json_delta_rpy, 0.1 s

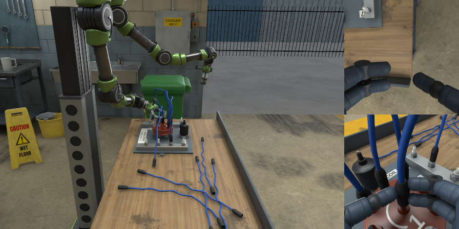R 366 92 133, 69 -59 -41, -64 -77 3, 11, tips 0 -13 129, 12 15 129, -12 15 130. L 639 443 268, -20 -21 -96, 8 97 -23, 26, tips 0 22 129, 12 -21 130, -12 -21 130. Base. Camera 425 -1406 750, 0 93 -36, 100 1 1

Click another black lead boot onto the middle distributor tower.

{"right": {"position": {"x": -0.2, "y": 0.3, "z": -2.8}, "grip": 0.00}}
